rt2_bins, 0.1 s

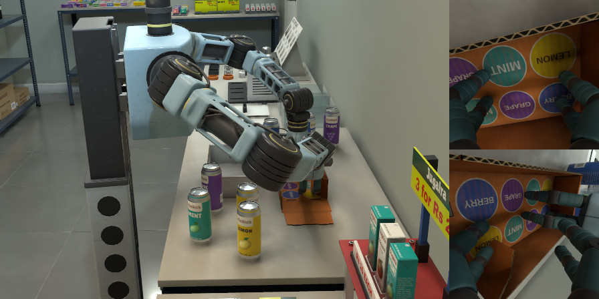R 426 -12 59, 10 77 -63, 9 63 78, 79, tips 19 -48 131, 19 47 132, -19 48 131, -19 -49 131. L 430 105 16, 0 0 -100, 37 93 0, 80, tips 18 48 131, 19 -48 131, -19 -48 131, -19 48 131. Base. Camera 25 -1410 699, 12 92 -36, 99 -14 -3

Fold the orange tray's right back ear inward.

0 131 130 128 129 128 128 73 128 128 128 128 128 128 128 128 128 128 128 128 128 128 128 128 128 128 71 128 128 128 128 128 128 128 128 128 128 128 128 128 128 128
